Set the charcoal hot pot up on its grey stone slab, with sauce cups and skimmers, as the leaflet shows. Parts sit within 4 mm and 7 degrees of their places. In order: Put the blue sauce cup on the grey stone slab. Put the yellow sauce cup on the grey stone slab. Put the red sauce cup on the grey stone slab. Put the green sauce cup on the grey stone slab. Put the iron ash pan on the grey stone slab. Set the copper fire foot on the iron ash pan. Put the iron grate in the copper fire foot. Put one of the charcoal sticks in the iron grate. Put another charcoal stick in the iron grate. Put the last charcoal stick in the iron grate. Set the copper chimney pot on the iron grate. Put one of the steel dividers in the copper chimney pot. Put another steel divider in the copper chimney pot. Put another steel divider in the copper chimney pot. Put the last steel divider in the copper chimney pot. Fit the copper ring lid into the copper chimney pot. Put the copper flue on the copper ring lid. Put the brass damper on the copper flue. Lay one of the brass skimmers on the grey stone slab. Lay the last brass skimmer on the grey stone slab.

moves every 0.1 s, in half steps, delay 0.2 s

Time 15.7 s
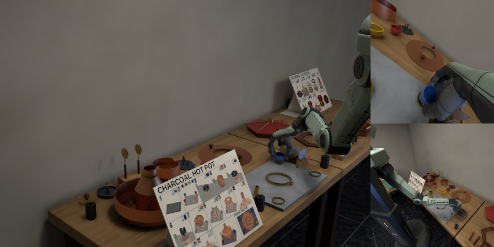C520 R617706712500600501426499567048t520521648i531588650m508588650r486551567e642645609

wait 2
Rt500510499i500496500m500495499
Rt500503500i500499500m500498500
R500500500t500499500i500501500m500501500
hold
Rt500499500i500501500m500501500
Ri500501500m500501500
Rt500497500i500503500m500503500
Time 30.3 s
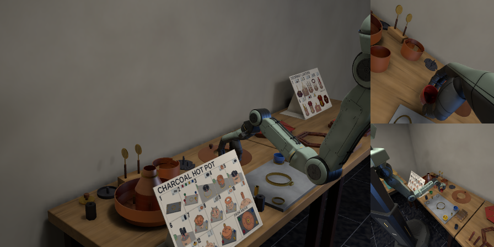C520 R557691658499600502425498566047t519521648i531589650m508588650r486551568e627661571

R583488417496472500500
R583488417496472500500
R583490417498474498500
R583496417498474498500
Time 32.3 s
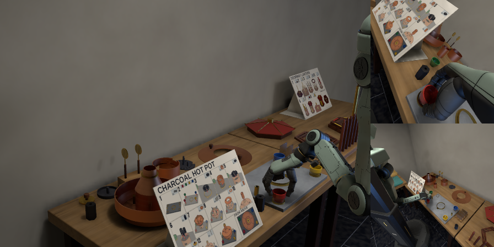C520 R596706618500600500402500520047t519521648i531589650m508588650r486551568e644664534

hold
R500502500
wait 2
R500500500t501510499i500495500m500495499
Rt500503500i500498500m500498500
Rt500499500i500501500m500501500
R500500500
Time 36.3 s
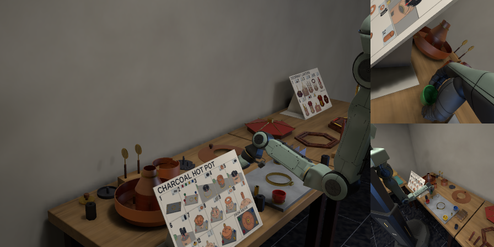C520 R546710622500600500400500507056t519518649i531593650m508593650r486548580e632664559

Rt500504500i500494500m500494500
Rt500499500i500494500m500494500
Rt500502500i500499500m500498499
Rt501509499i499498499m500498498r500500498
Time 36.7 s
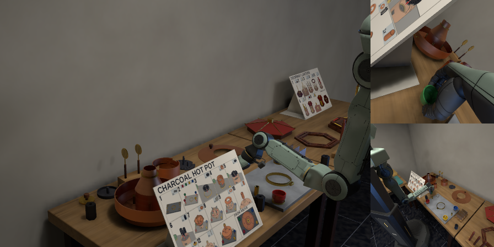C520 R546710622500600500400500507049t519519649i531588650m508587651r486548580e632664559

Rt501515498i499497499m500497498r500500496
R500496500t501515498i499495499m500495498
R500474502500504502500i499493499m500493499r500500496
R504450508500510502500r500500497
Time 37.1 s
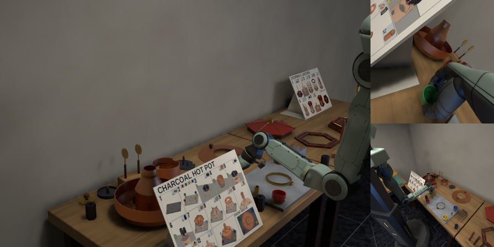C520 R546710622500600500400500507047t520521648i531589650m508587650r486548576e632664559

R517442529500518500500r500500497
R528446555500526498500r500501497
R539466579500530498500
R545490594500530500500i500493499r500501497
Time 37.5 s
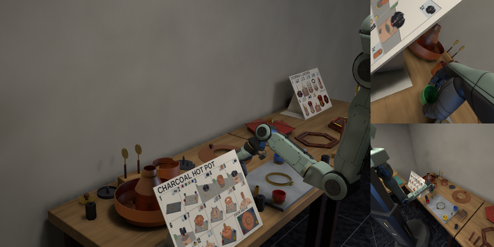C520 R550698630500600500403500524047t520521649i530588650m508587650r486549572e631664561

R543504588500528500500
R538510571500524500500t500513498r500501497
R525520545500518498500
R511528522502510498500
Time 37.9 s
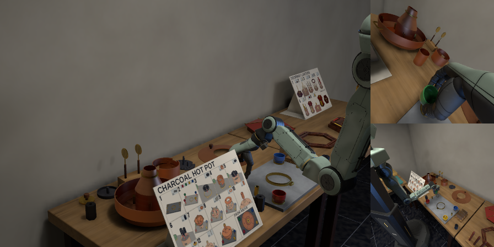C520 R559698646499600499409499541047t520521649i531588650m508587650r486550570e630663567

R504520510r500502499
R502508502502502500500
hold
hold
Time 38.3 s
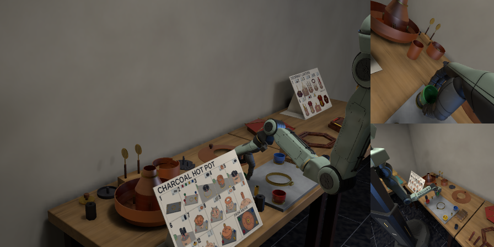C520 R560702650500600500411500545047t519521648i531588650m508587650r486552568e631663567

R500508498502500500500
R500516498
R500516498502500498500
R500512500
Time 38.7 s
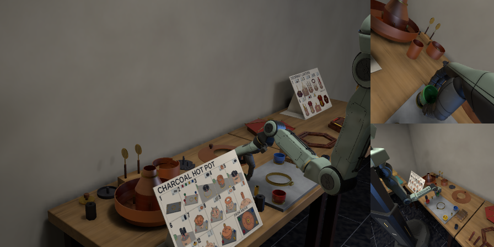C520 R561705649500600501411499545047t519521648i531588650m508587650r486552568e631663566

R500510500
R500508500
hold
hold
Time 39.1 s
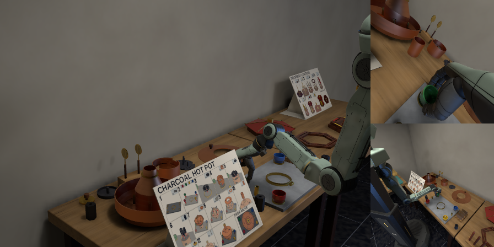C520 R561707650500600502411500545047t519521648i531588650m508587650r486552568e631663565

Rt501510499i499495499m500495498
Rt500503500i500498500m500498500
Rt500499500i500501500m500501500
hold
Rt500499500i500501500m500501500
Ri500501500m500501500
Rt500497500i500503500m500503500
Rt500494500i500507500m500509500r500498503
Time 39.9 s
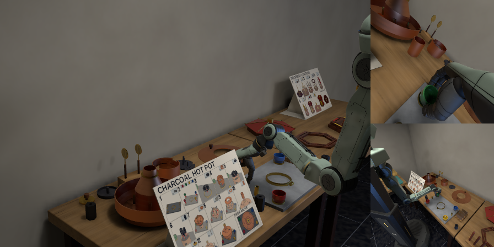C520 R561707649500600502411500545051t519519649i531590650m508589650r486552568e631663565

R500498500t500491500i500510500m500511500r500497507
Rt501494500r500497508
Rr500498508
R500500500
R500496500t500504500i499498500m500497499r500500504
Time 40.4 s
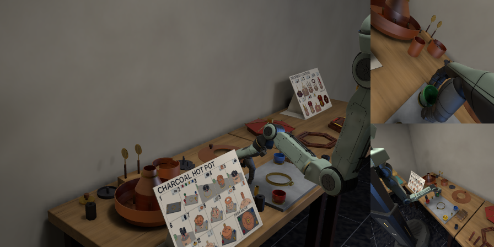C520 R561707649500600502411500545069t519511649i531600650m508600650r486549575e631663565

R500478500t500508500i499494500m500494499
R496458496t500511500i500491500m500491500
R483446483500498502500t500512500i500490500m500489500
R463444469500494502500t500510500i500489500m500489500
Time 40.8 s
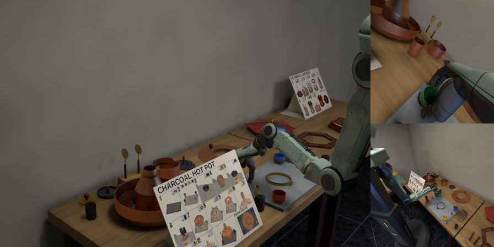C520 R560703649500600502411500545061t520516649i531597650m508596650r486548580e631663566

R444448454500492500500t500509500i500489500m500489500
R430452444500494500500t500509500i500494500m500495500
R424456439500494502500t500502500i500495500m500495500
R426460439500492502500t500503500i500496500m500497500
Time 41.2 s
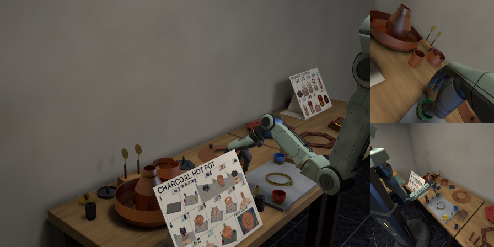C520 R551692641500600502409499542036t520528649i531583650m508583650r486548580e627663566

R432462442500492502500i500498500m500498500
R436464446498494502500t500506499i500497499m500497499r500500498
R446470454498494502500t500502500i500499500m500499500r501500500
R453474462t500503499i500498499m500498499
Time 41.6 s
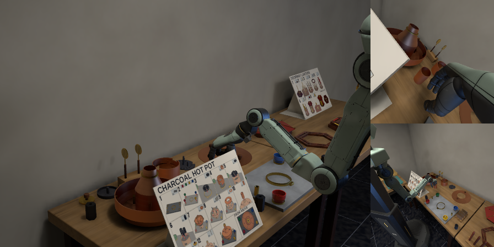C520 R535683629499600503407498537028t520532649i531579650m508579650r486548580e621662567

R465480471500496502500t500499500i500501500m500501500r500500501
R473484477
R484492487i500501501m500501501
hold
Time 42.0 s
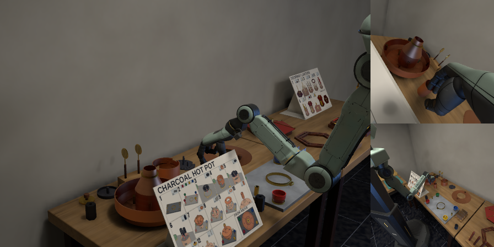C520 R525677620498600503406497534025t520534648i531579649m508579649r487548580e617660567

R500500500
hold
hold
R500492500e502494500
R500480500e502480500
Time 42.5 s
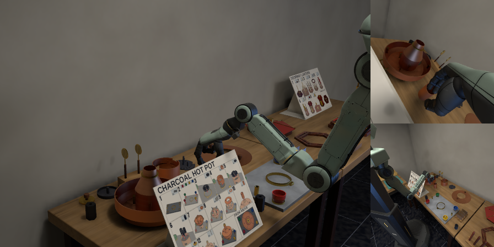C520 R524677620497600502406497534026t520534648i531579650m508579650r487548580e616660567

R500468500e502466500
R502458500e500460500
R502448500e498458504
R500448500e496458504
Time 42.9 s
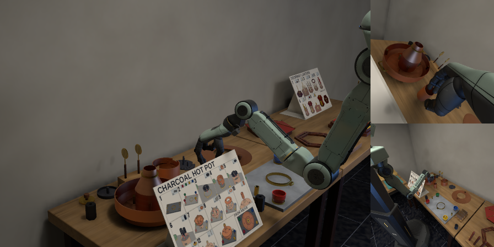C520 R524671620497600502406497534026t520534648i531579650m508579650r487548580e616654567

R500456500e498460502
R500464500e502462500
R500464500e502462500
R500462500e502460500
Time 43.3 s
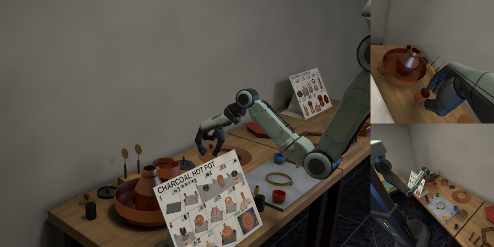C520 R524661620497600502406497534026t520534648i531579650m508579650r487548580e616645568

R500460500e500458500
R500458500e500458500
R500460500e502460500
R500462500e502460500
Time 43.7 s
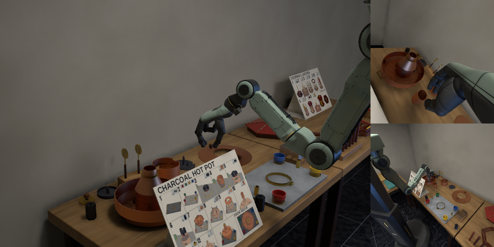C520 R524651620497600502406497534026t520534648i531579650m508579650r487548580e616636568

R500462500e502460498
R500468500e504460496
R500480500e506470496
hold
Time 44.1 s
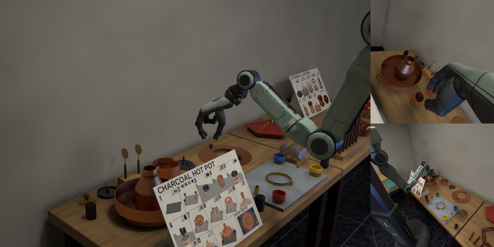C520 R524643620497600502406497534026t520534648i531579650m508579650r487548580e616627567

hold
hold
hold
hold
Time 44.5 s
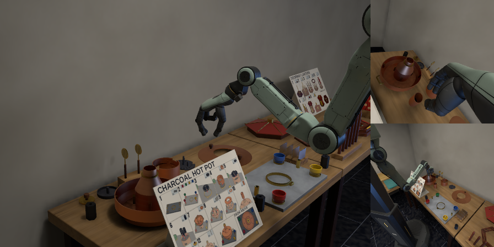C520 R524642620497600502406497534026t520534648i531579650m508579650r487548580e617625567

B501500499
B507500493
B516500483
R496502500 B526499472
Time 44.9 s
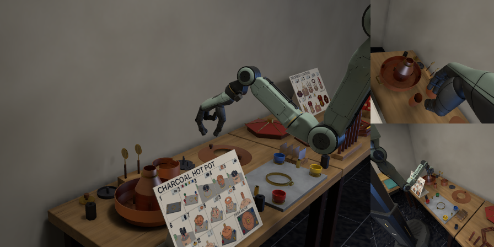C520 R524642621497600503406496535026t520534648i531579650m508579650r487548580e615625567

R494504502 B535499462
B544498455
R498502504 B550498448
B554497444
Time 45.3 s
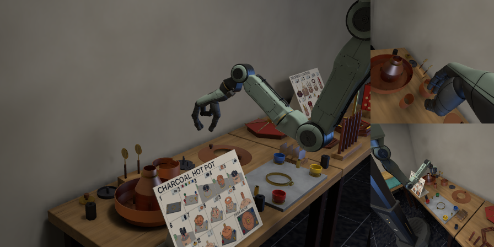C520 R517642641498600503412497547026t520534648i531579650m508579650r487548580e604625574

B557497440
B559497439
B558497439
B555497441
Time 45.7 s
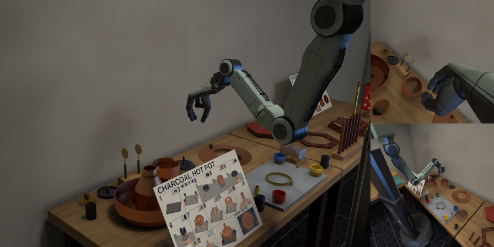C520 R513642667498600503420497560026t520534648i531579650m508579650r487548580e585625589

B551497446
B546498453
B538498462
B529499469
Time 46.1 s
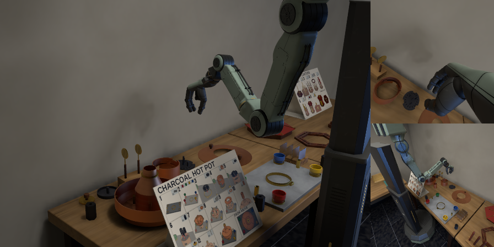C520 R512642695499600503431497573026t520534648i531579650m508579650r487548580e571625605

B519499480
R502496495 B509499491
B502500492
B500500481
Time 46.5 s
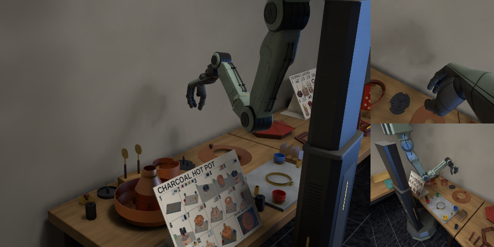C520 R513642706499600503436497577026t520534648i531579650m508579650r487548580e566625613

B500500469
B500500467
R500502504 B500500476
hold
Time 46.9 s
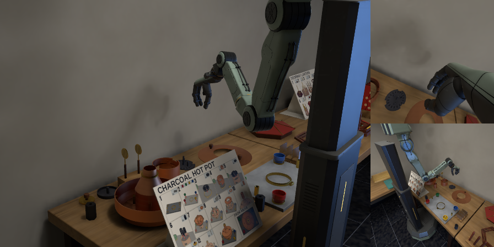C520 R523642711499600504442497582026t520534648i531579650m508579650r487548580e569625614

R498498497
hold
hold
hold
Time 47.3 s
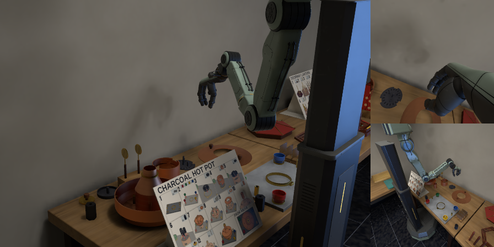C520 R526642712499600504444497583026t520534648i531579650m508579650r487548580e570625615

R481504486500498500500
R459508467500496500500
R439510452501494502500
R425514442501494502500
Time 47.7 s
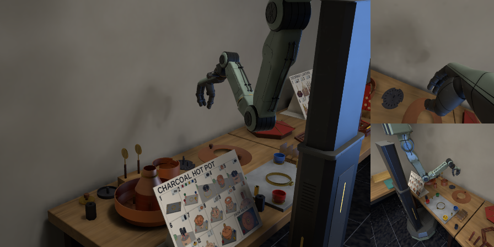C520 R520643707499600504442496581026t520534648i531579650m508579650r487548580e569626613

R415516434501494502500
R410516430501492502500
R409518429501492502500
R406518428502492503500
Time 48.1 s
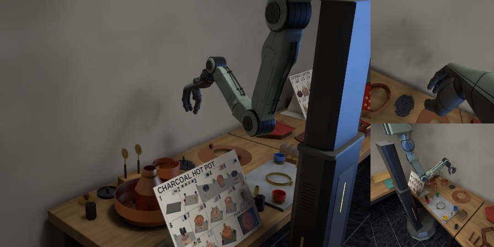C520 R503646695498600505439495579026t520534648i531579650m508579650r487548580e567627605

R405518427499490503500
R408518427499490503500
R407516430501492504500
R407518430501492504500
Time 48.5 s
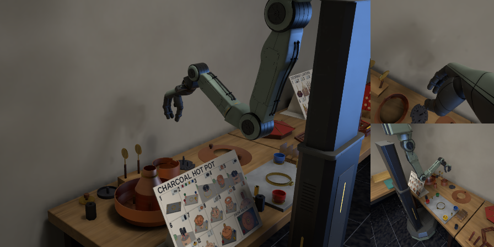C520 R482650679497600505434494575026t520534648i531579650m508579650r487548580e563628601

R407516430501492502500
R406518428501492502500
R406516428501492504500
R406518428501490504500
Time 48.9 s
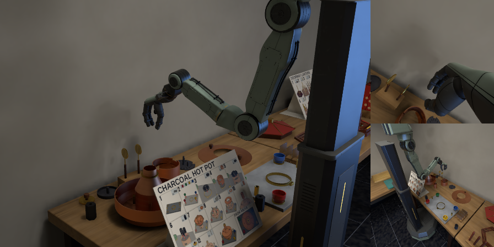C520 R461654664496600506430493571026t520534648i531579650m508579650r487548580e557627599

R407522430499490503500
R411528432499492503500
R415542434501492504500
R421558440501492504500
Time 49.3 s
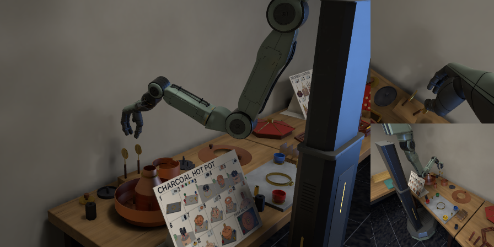C520 R438660647494600507425491565026t520534648i531579650m508579650r487548580e547624598

R432578449499492503500
R446592459499492503500
R461600471501492504500
R475600481501492504500
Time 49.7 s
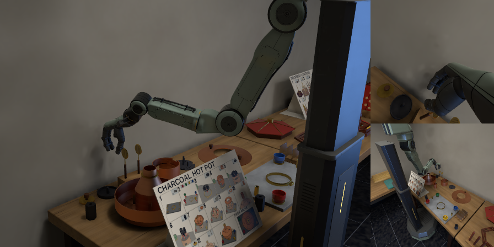C520 R425675637493600506421490561026t520534648i531579650m508579650r487548580e539621596

R486590490501494504500
R495576496501496504500
R497560499501496502500
R499546503501496502500
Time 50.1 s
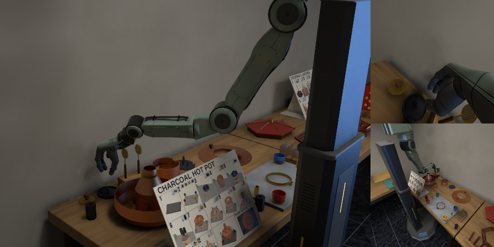C520 R420695633491599507419489557026t520534648i531579650m508579650r487548580e534619596

R502524503
hold
R501500502
hold
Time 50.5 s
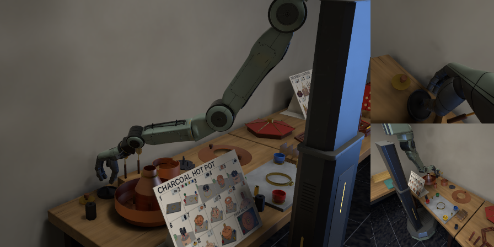C520 R420701633490599507418488556026t520534648i531579650m508579650r487548580e532618597

hold
hold
hold
hold
